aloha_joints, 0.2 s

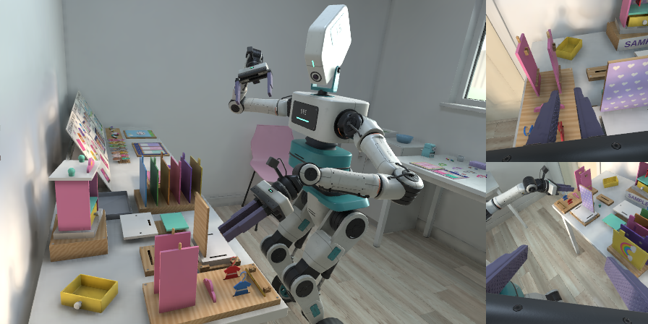R joints 81 44 -24 123 -69 93 39, 345 -81 1178, 23 73 -64, 77 -54 -35, 128. L joints 17 68 -14 98 -131 44 25, 614 495 897, 83 6 -55, 7 -100 1, 25. Torso joints 298. Base. Camera 856 1186 1305, -35 -89 -29, -94 33 9
[0.295, 1.182, -0.239, 1.708, -2.281, 0.761, 0.429, 0.19, 1.405, 0.761, -0.420, 2.148, -1.211, 1.621, 0.686, 1.00, 0.298, 0.000, 0.000, 0.000]

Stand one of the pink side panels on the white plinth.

[0.507, 1.070, -0.339, 1.494, -2.226, 0.775, 0.237, 0.19, 1.405, 0.761, -0.420, 2.147, -1.211, 1.622, 0.685, 1.00, 0.298, 0.000, 0.000, 0.001]
